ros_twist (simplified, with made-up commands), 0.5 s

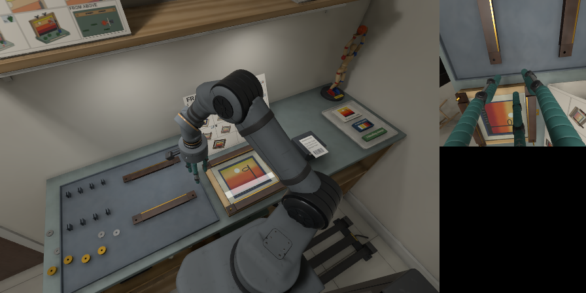R 473 14 86, 0 0 -100, 80 61 0, 57. Base. Head -26 50. Camera 9 135 825, 58 -28 -77, -43 -90 0

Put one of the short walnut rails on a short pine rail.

twist: {linear: {x: -0.062, y: 0.183, z: 0.001}, angular: {x: 0.00, y: 0.00, z: 1.60}}
gripper: {position: 0.057}
cmd_vel: {linear: {x: 0.000, y: 0.000}, angular: {z: 0.000}}
head: {pan: 0.00, tilt: 0.00}
